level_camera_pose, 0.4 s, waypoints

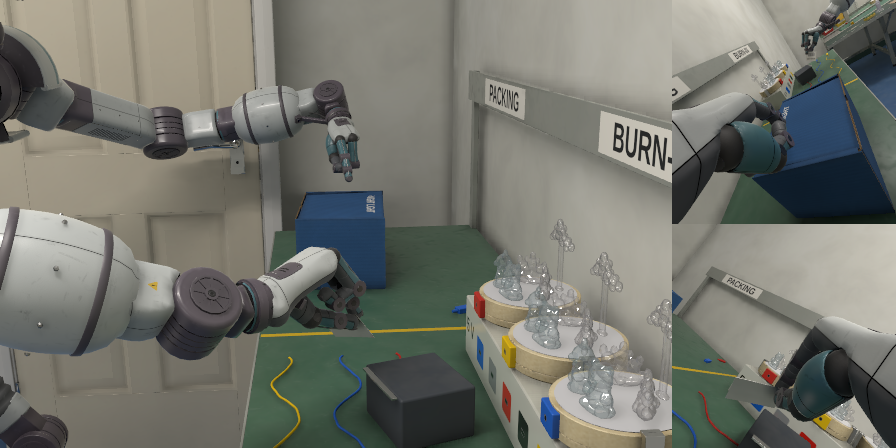R 11 380 965, 58 69 43, 53 -72 45, 0, tips 22 51 152, 26 65 155, 9 56 78. L 17 359 1794, 10 95 -30, -28 31 91, 0, tips 44 -96 117, 40 -137 149, 7 -50 81. Base. Camera 538, -1 25 97, 100 2 0
R503595491558569543553428545000t500500500i500500500m500500500 L504590699510595470472531591000t500500500i500500500m500500500 B500500500

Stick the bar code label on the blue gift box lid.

R503588506542579544553439559000t501509497i502485494
